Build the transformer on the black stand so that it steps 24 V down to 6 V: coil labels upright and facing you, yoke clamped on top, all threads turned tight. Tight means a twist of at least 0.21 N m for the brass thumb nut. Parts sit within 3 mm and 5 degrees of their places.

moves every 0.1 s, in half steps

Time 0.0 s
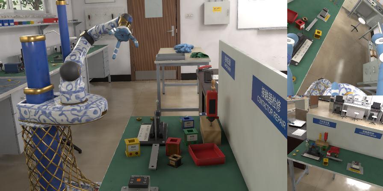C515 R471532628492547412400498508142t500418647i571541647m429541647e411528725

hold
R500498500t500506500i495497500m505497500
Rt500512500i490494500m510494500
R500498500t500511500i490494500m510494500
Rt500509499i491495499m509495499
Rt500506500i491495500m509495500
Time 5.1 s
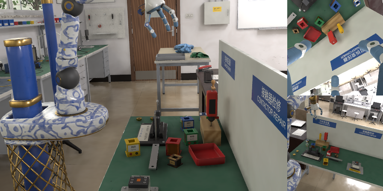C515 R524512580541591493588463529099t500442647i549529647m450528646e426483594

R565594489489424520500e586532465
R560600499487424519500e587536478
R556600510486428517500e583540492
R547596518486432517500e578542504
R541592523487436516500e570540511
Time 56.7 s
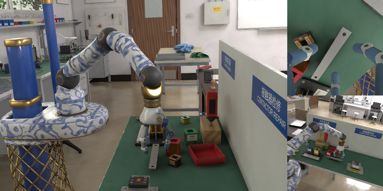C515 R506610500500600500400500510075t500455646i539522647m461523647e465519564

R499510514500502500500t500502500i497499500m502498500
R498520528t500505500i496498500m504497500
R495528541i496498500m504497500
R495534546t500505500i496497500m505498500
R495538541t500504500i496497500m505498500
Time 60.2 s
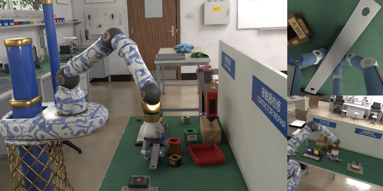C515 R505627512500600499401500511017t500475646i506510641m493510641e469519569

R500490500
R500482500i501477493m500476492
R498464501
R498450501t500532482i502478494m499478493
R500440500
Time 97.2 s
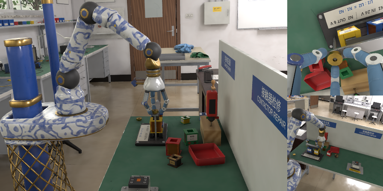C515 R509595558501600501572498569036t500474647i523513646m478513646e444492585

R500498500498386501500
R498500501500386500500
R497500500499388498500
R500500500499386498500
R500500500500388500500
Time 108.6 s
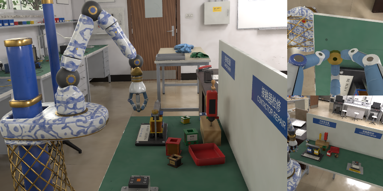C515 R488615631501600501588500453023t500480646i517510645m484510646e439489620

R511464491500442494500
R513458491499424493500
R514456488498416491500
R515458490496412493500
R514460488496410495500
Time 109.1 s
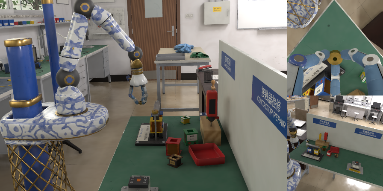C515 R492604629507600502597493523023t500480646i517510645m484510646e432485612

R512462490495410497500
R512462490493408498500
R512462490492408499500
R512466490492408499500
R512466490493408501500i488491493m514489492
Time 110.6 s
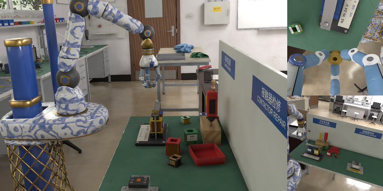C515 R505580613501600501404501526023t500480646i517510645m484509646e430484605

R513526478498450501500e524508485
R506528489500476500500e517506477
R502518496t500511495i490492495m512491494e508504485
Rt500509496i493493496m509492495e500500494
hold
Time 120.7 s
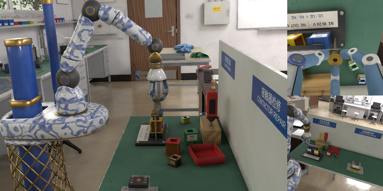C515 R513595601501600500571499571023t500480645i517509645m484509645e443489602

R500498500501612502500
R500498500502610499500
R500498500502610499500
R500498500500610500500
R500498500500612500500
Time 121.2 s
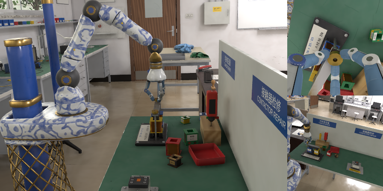C515 R513595601501600501596500472023t500480645i517509645m483509645e444489606

R500498500500610500500e501502523
R500498500502610499500
R501498502502610499500
R500498500500610500500
R500498500500612500500t500511495i485494493m514490492
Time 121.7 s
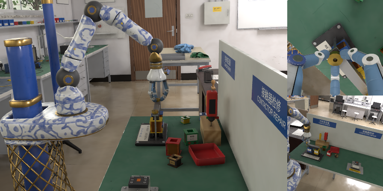C515 R513595601500600501523501403023t500480645i517509645m483509645e444490612

R500498500500610500500
R500498500500608500500
R500498500499610498500
R500498500499610498500
R500498500502610499500
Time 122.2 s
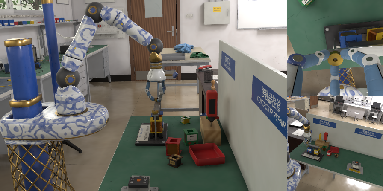C515 R513595601501600500426501432023t500480645i517509646m483509645e445491617

R500498500502604499500
R500498500500562500500
hold
R500498500500502500500
hold
Rt500508496i488495494m511493494
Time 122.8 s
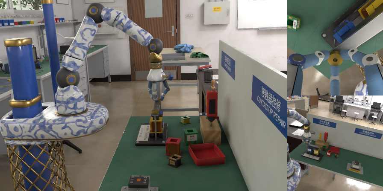C515 R513595601501600501403501476023t500480645i517509646m483509645e445492620

R500498500500496500500t500503499i496498498m504497498
R500498500500490500500t500499500i501500500m499500500
R500498500500480500500t500499500i501501500m499501500
R500500500500466500500t500498500i501501500m499501500
R500500500498446501500t500498500i502501500m498501500
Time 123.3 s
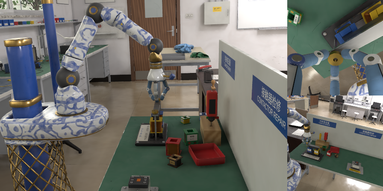C515 R513595601501600501408501461028t500478645i519511646m481510646e445491619

R500500500498426501500
R500500500500408500500
R499498498500396500500
R499498498500392500500t500499500i502501500m498502500
R502500499500390500500t500498500
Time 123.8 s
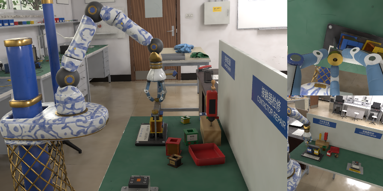C515 R513595601500600500473501404032t500476646i521512646m479511646e444490614

R502500499500390500500t500498501
R500500500500390500500
R498500501500392500500t500499501
R500500500500390500500
R500498500498390501500
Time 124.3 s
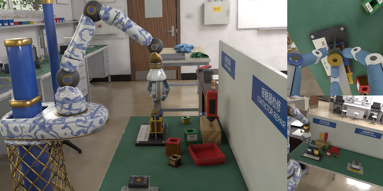C515 R513595601501600501571500430036t500474647i522513646m478513646e444489608

R500498500498390501500m499501501
R500500500500390500500
R499500498500392500500
R500500500500390500500
R500500500500390500500
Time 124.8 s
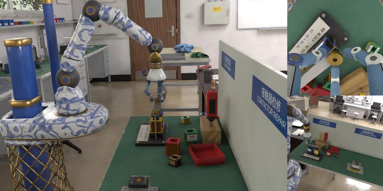C515 R513595601501600501596499528037t500474647i522513646m477514647e443489604

R500500500498390501500e501500492
R500498500498390501500
R500498500500390500500
R500500500500390500500
R500500500500390500500
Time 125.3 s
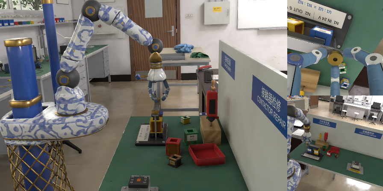C515 R513594601501600501522499597037t500474647i522513646m477514647e443489600

R500500500500390500500
R500500500499390498500
R499500498497390500500
R500498500498392501500
R500498500500398500500
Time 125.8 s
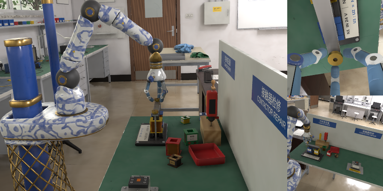C515 R513594601501600500426500567037t500474647i522513646m477514647e444490596

R500500500500436500500
hold
R500500500500498500500
hold
Rt500503500i498499501m503498500
R500500500500504500500t500509500i494497501m508495500
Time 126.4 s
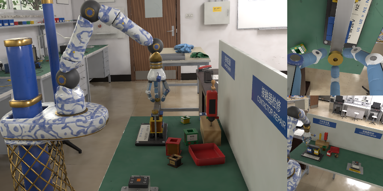C515 R513594601501600500410500544036t500474647i522513646m477513647e443490594

R499500498500510500500t500507500i495497500m506497499
R499500498500518500500t500505498i494497497m507496497
R499500498500528500500t500509496i489494494m512493494
R499500498500550500500t500514493i483491491m517489490
R499498498500572500500t500509496i489494495m511493494
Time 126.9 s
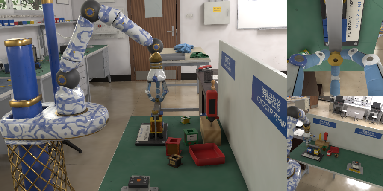C515 R513595601501600500420500560024t500480646i518510646m483510646e443490596

R498498501502592499500t500509496i489494495m512492494
R498498501502606499500t500511495i487493494m514491493
R500498500501608502500t500513494i485493493m515490492
R500498500501610502500i484493492m516490491
R500498500500612500500
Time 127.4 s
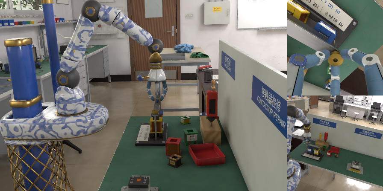C515 R513595601500600501513499599023t500481646i517509646m483510646e444489599

R500498500500610500500
R500498500500612500500
R500498500502612499500
R500498500502612499500
R500498500500610500500
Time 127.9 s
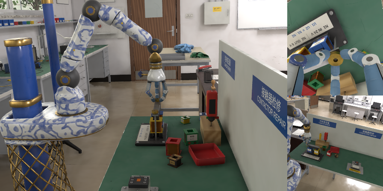C515 R513595601501600501593499536023t500481646i517509646m483510646e443489604

R500498500500610500500
R500498500500612500500e501502523
R502500499500610500500m515489491
R502500499502612499500
R502498499502610499500
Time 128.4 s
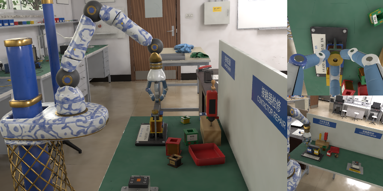C515 R513595601501600501576500435023t500480646i517509646m483509646e444490609

R499498498500610500500
R499500498500612500500
R499500498500610500500
R499498498500610500500
R499498498500610500500
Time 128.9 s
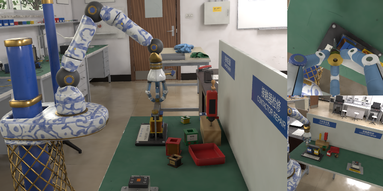C515 R513595601501600501481501402023t500480646i517509646m483509646e444490614

R499500498500612500500
R499500498500612500500
R499498498500610500500
R499498498500604500500
R499498498500564500500
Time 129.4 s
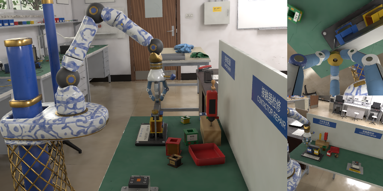C515 R513595601501600501405501468023t500480646i517509646m483509646e445492619

hold
hold
hold
R499498498500496500500t500507497i492496497m508495496
R499498498500490500500t500501500i499500500m501500500
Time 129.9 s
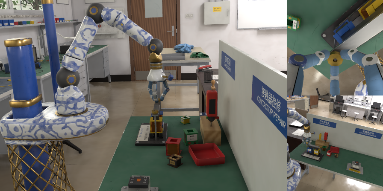C515 R513595601501600501403501475024t500480646i517509646m482509646e445492620

R497498500500478500500t500499500i501500500m499500500
R498500501500464500500t500499500i502501500m499501500
R500500500498444501500t500498499m499502499
R500500500498424501500t500498500i502501500m498502500
R500500500500408500500t500497500i503501500m497502500
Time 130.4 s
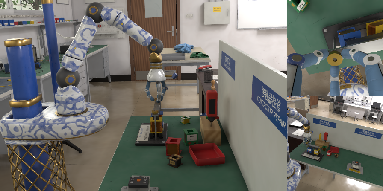C515 R513595601500600500429500430030t500477646i520511646m480511646e445491617

R500498500500398500500t500498500m498501500
R500498500500392500500i502501500m499501500
R502500499500388500500t500499500m499501500
R499500498500390500500t500499500i501501500
R500500500500390500500i501501500m499501500
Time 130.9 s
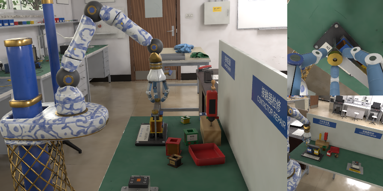C515 R513595601501600500525500403035t500474646i522512646m477512646e444490611

R500500500500392500500t500499500
R500500500500390500500
R499498498498390501500
R500498500498390501500
R500500500500390500500
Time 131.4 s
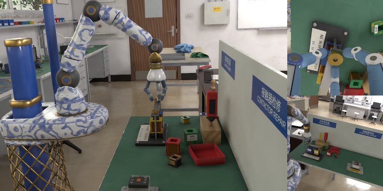C515 R513595601501600500597499475036t500474646i523513646m477513646e444489607

R500500500500390500500
R500500500500390500500
R502500499498390501500
R500498500498390501500e502500493
R500498500500388500500
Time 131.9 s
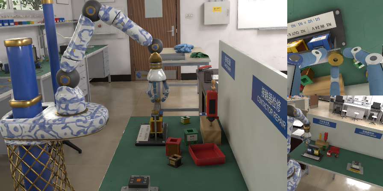C515 R513595601501600500569499572036t500474646i523513646m477513646e444489603

R500500500500390500500
R500500500500390500500
R500500500500390500500
R500500500498390501500
R500500500497388500500
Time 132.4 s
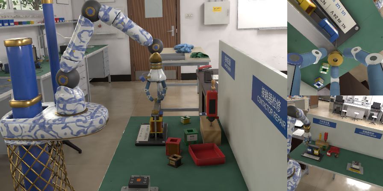C515 R513595601500600501480500598036t500474646i523513646m477513646e444489599

R500500500500392500500
R499498498500390500500
R499500498500398500500
R498500501500438500500
R500500500500480500500
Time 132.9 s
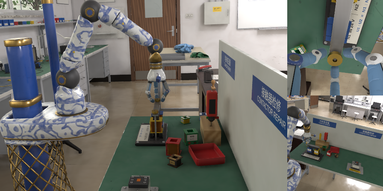C515 R513595601501600501410500544036t500474646i523513646m477513646e443490594

hold
R500500500500500500500
Rt500502500i498499500m502500500
R500498500500504500500t500508500i493496500m507497500
R500498500500510500500t500511500i490495500m510495500
R500498500500518500500t500502499i498499499m502499499
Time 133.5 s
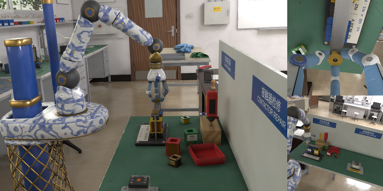C515 R513595601501600500411500547026t500479647i518510647m481511647e443490595

R500500500500528500500t500505497i494497496m507496496
R500500500500550500500t500508495i489494493m511493493
R500500500500572500500m510493495
R500498500500592500500t500509497i488495495m511492495
R500498500502606499500t500510496i486494494m512491494
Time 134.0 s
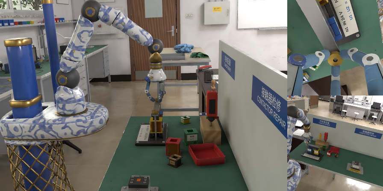C515 R513595601501600500460500592024t500480646i518508645m483511645e444489597

R500498500502612499500t500511495i484494493m513489493
R500498500500612500500t500512495i483493492m514489492
R501498502500610500500i483494492
R501498502502612499500m514489492
R500498500502612499500
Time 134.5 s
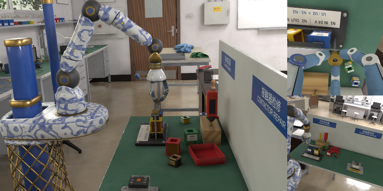C515 R513595601501600501561499579023t500481646i517508645m483511646e443489601

R502498499500612500500
R502498499501610502500
R502498499502612499500
R502498499502612499500
R502498499500612500500
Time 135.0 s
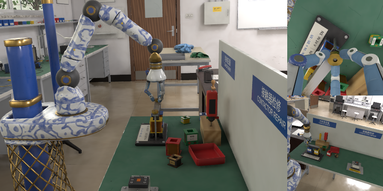C515 R513595601501600501599499484023t500480646i517508646m483510646e444489605

R502498499500612500500
R499498498502612499500t500512494i483496492m514488492
R499498498502612499500e500502524
R499498498500612500500
R499498498500610500500
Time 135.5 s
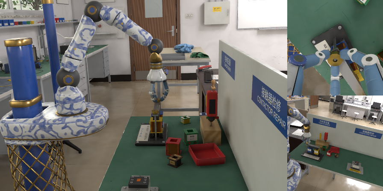C515 R513595601501600501533500406023t500481646i516509646m482510646e444490611

R499498498500610500500
R499498498500612500500
R497498500500612500500
R497498500500610500500
R497498500500610500500
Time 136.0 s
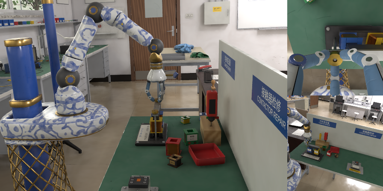C515 R513595601500600501433501426023t500480646i516509646m482510646e445491616

R498498501500612500500
R498498501500602500500
R498498501500564500500
hold
hold
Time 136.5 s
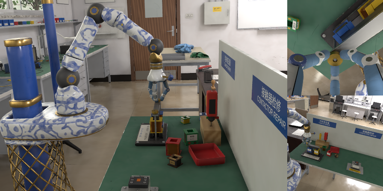C515 R513595601500600501403500477023t500480646i516509646m482510646e445492621

hold
R498498501500496500500t500506497i492497496m508494496
R498498501500490500500t500499500i499500500m501500500
R498498501500478500500i501500500m499500500
R498498501500466500500t500499500i501501500m499501500
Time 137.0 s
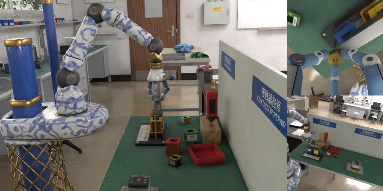C515 R513595601500600501406501466027t500478646i518510646m481510646e445492620

R498498501500446500500t500499500i501501500m498501500
R500500500500424500500t500498500i502501500m498502500
R500500500500406500500t500498500i502501499m498502500
R500500500500394500500i502500499
R500500500500390500500
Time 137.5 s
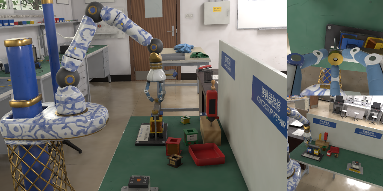C515 R513595602500600501463501407032t500476646i521512646m479512646e445491615

R502500499500388500500t500499500i502501500m499501500
R500498497500390500500t500498500i502501501m499501500
R499498498500390500500m499501500
R500500500500388500500i501501501
R500500500500388500500
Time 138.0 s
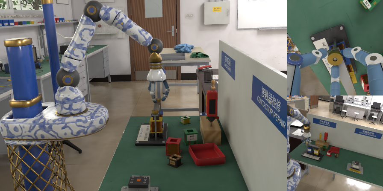C515 R513595601501600501565500424036t500474646i523513647m478513646e444490610

R500500500500388500500
R500500500498388501500
R500498500498388501500
R500498500500388500500
R500500500500388500500
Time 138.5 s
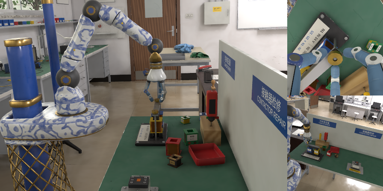C515 R513595601501600500598499522036t500474646i523513647m478513646e444489605

R500500500500388500500
R500500500500388500500
R499500498500388500500
R500498500500386500500
R500498500498386501500
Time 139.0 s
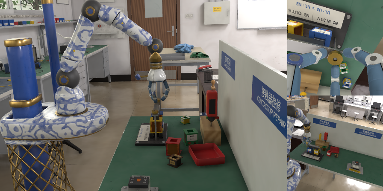C515 R513595601501600501526499597036t500474646i523513647m478513646e443489600

R500500500497390500500
R500500500500390500500
R500500500500388500500
R500500500500388500500e499500490
R500500500500390500500
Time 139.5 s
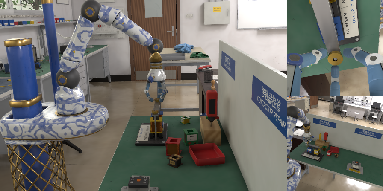C515 R513595601501600501427500569036t500474646i523513647m478513646e444490596

R500500500500396500500
R499500498500436500500
R500498500500478500500
R500498500
hold
Rt500501500i497499500m502499500
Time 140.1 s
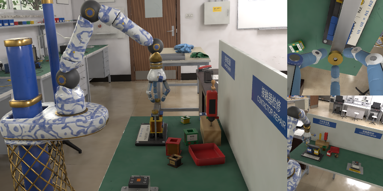C515 R513595601500600501406500535036t500474646i523513647m478513646e444490594

R500502500500506500500t500507500i493496500m507496500
R500502500500510500500t500511500i490494500m509494500
R500502500500516500500t500501500i497498499m502499499
R499502498500528500500t500504498i492495496m507496496
R499502498500550500500t500509495i486492492m514492492
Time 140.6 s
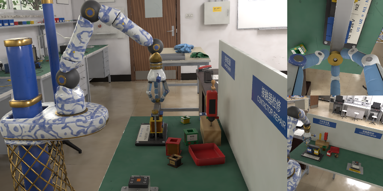C515 R513595601501600501412500548026t500479646i518509647m482511646e444490595

R500500500500572500500t500509496i489495494m511492494
R500500500500590500500i488495494m511492494
R500500500500600500500t500510495i486495493m512491493
R500498500500604500500t500511495i484494492m514489492
R500498500500604500500t500511495m515489492
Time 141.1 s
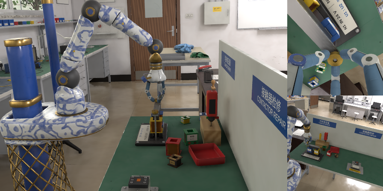C515 R513595601501600500469500595023t500480645i517508646m483511646e444489598

R500498500500604500500
R500498500502606499500i484494492
R500498500502606499500
R500498500500608500500
R502498499500604500500
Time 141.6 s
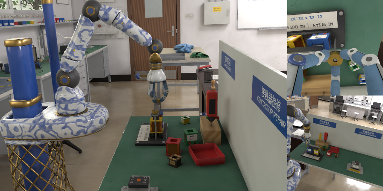C515 R513595601501600501565499576023t500480645i517509646m483511646e444489602

R500498500500606500500i483494492m514488492
R500498500500606500500
R502498499502606499500
R500498497502604499500
R499498498500606500500
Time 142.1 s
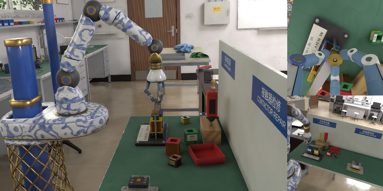C515 R513595601501600501597499476023t500480646i517509646m483510646e444489606

R499498498500608500500
R499498498502606499500
R499498498502606499500
R499498498500598500500
R499498498500560500500
